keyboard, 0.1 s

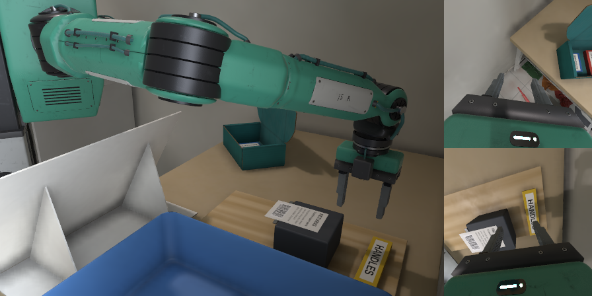R 276 380 630, 0 100 0, 81 0 -58, 66. L -58 345 1484, 57 82 4, 5 1 -100, 60. Base. Camera 511, 0 38 93, 100 0 0

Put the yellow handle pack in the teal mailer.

R> d6 f21 s15
